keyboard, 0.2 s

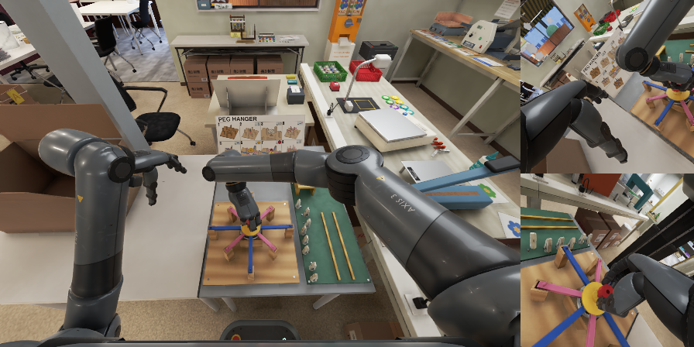R -34 616 330, -1 100 0, 46 1 -89, 24, tips 18 27 123, 25 67 124, 6 68 124, -14 43 57. L -254 417 331, -1 100 -1, -33 -1 -94, 96, tips 17 13 122, 29 -106 123, 6 -107 125, -18 -107 121. Base. Head 0 49. Camera 759, 0 75 66, 100 0 0

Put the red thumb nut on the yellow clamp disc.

R> f5 s1 x15 thumb -2 0 0
